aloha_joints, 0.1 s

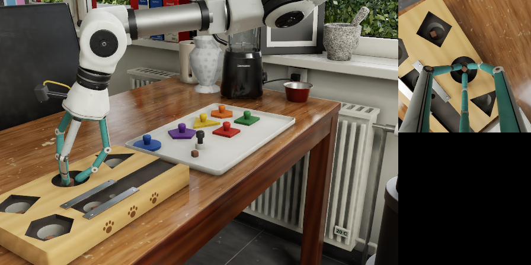R joints 56 7 -71 62 -134 68 -65, 622 120 47, 28 15 -95, 47 -88 0, 18, tips 0 -14 199, 13 7 200, -14 9 198. Torso joints 463. Base. Camera -46 581 430, 56 -75 -35, -80 -60 0
[0.972, 0.125, -1.242, 1.082, -2.343, 1.184, -1.142, 0.10, 0.000, -0.014, 0.199, 0.013, 0.007, 0.200, -0.014, 0.009, 0.198, 0.463, 0.000, 0.000, 0.000]

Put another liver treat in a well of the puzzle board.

[0.986, 0.140, -1.239, 1.120, -2.333, 1.211, -1.130, 0.17, 0.000, -0.020, 0.199, 0.019, 0.011, 0.200, -0.019, 0.011, 0.199, 0.463, 0.000, 0.000, 0.000]
